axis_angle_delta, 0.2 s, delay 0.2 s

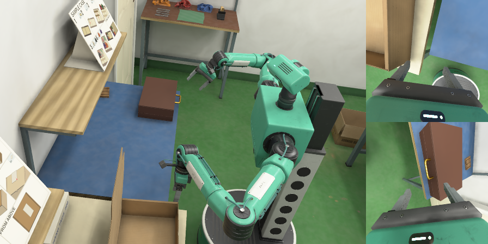R 448 -440 935, 57 11 -81, 82 1 58, 88. L 487 333 834, 10 26 -96, 6 -97 -26, 88. Base. Camera 537 1350 2007, -2 -79 -61, -99 -7 13

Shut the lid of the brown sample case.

right position: 0.0 0.0 0.0
left position: -1.3 -4.5 2.4; rotation: -0.97 0.07 -0.24 4.0
base: 0.0 0.0 0.0
